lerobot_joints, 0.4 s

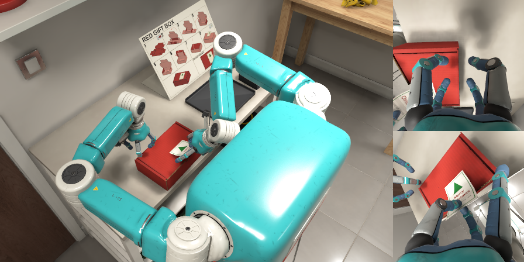R joints 98 26 -88 138 57 -98 -49, 320 -48 1011, 61 3 -80, -79 -4 -61, 0, tips 0 -1 119, 82 0 119, 0 9 120, -76 0 122. L joints 85 31 -72 89 -94 90 121, 469 62 997, 4 0 -100, 69 73 3, 53, tips 0 33 123, 33 0 123, 0 -33 123, -33 0 123. Torso joints 484. Base. Camera -148 447 1901, 43 -48 -76, -76 -65 -2
{"right_j1.pos": 97.6, "right_j2.pos": 25.5, "right_j3.pos": -88.2, "right_j4.pos": 138.4, "right_j5.pos": 56.6, "right_j6.pos": -98.4, "right_j7.pos": -49.0, "right_grip.pos": 0, "right_thumb_x.pos": 0.0, "right_thumb_y.pos": -0.8, "right_thumb_z.pos": 119.4, "right_index_x.pos": 82.5, "right_index_y.pos": 0.0, "right_index_z.pos": 119.2, "right_middle_x.pos": 0.0, "right_middle_y.pos": 8.9, "right_middle_z.pos": 119.5, "right_ring_x.pos": -76.1, "right_ring_y.pos": 0.0, "right_ring_z.pos": 121.8, "left_j1.pos": 84.7, "left_j2.pos": 31.2, "left_j3.pos": -71.7, "left_j4.pos": 88.8, "left_j5.pos": -93.8, "left_j6.pos": 89.8, "left_j7.pos": 120.6, "left_grip.pos": 42, "left_thumb_x.pos": 0.0, "left_thumb_y.pos": 32.7, "left_thumb_z.pos": 123.0, "left_index_x.pos": 32.9, "left_index_y.pos": 0.0, "left_index_z.pos": 123.0, "left_middle_x.pos": 0.0, "left_middle_y.pos": -33.3, "left_middle_z.pos": 123.2, "left_ring_x.pos": -32.7, "left_ring_y.pos": 0.0, "left_ring_z.pos": 123.1, "t1.pos": 483.7, "forward.pos": 0.0, "left.pos": 0.0, "turn_left.pos": 0.0}

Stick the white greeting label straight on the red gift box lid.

{"right_j1.pos": 98.4, "right_j2.pos": 26.0, "right_j3.pos": -87.6, "right_j4.pos": 138.3, "right_j5.pos": 56.9, "right_j6.pos": -98.6, "right_j7.pos": -49.5, "right_grip.pos": 0, "right_thumb_x.pos": 0.0, "right_thumb_y.pos": 3.7, "right_thumb_z.pos": 116.3, "right_index_x.pos": 84.8, "right_index_y.pos": 0.0, "right_index_z.pos": 117.8, "right_middle_x.pos": 0.0, "right_middle_y.pos": 1.8, "right_middle_z.pos": 115.7, "right_ring_x.pos": -76.0, "right_ring_y.pos": 0.0, "right_ring_z.pos": 121.9, "left_j1.pos": 84.8, "left_j2.pos": 31.2, "left_j3.pos": -71.7, "left_j4.pos": 88.8, "left_j5.pos": -93.8, "left_j6.pos": 89.8, "left_j7.pos": 120.6, "left_grip.pos": 42, "left_thumb_x.pos": 0.0, "left_thumb_y.pos": 33.2, "left_thumb_z.pos": 123.4, "left_index_x.pos": 33.3, "left_index_y.pos": 0.0, "left_index_z.pos": 122.9, "left_middle_x.pos": 0.0, "left_middle_y.pos": -33.5, "left_middle_z.pos": 123.2, "left_ring_x.pos": -32.4, "left_ring_y.pos": 0.0, "left_ring_z.pos": 123.2, "t1.pos": 483.5, "forward.pos": 0.0, "left.pos": 0.0, "turn_left.pos": 0.0}
